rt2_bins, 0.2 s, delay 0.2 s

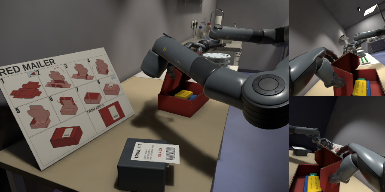R 579 -60 181, 2 72 -69, 48 60 64, 42, tips 17 6 124, 27 86 125, 6 44 74, -13 40 67. L 577 112 185, 3 -72 -69, -47 60 -65, 63, tips 16 -7 124, 27 -86 125, 6 -86 125, -13 -40 66. Base. Camera 186 910 404, 51 -78 -36, -84 -55 -1

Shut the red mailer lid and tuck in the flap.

0 119 128 121 128 112 128 196 128 129 128 128 127 128 128 128 126 128 128 126 120 128 121 128 112 127 89 128 128 128 128 128 128 128 128 128 128 128 128 128 128 128
